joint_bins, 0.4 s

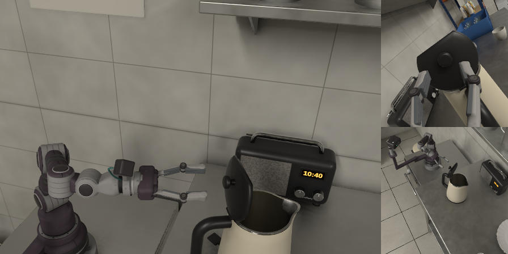R joints 30 23 -21 61 -66 -5 29, 396 -86 276, 95 30 0, 29 -90 -33, 42. Camera 510 -555 675, -23 83 -51, 96 27 1

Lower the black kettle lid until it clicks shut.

120 155 139 83 151 138 146 116
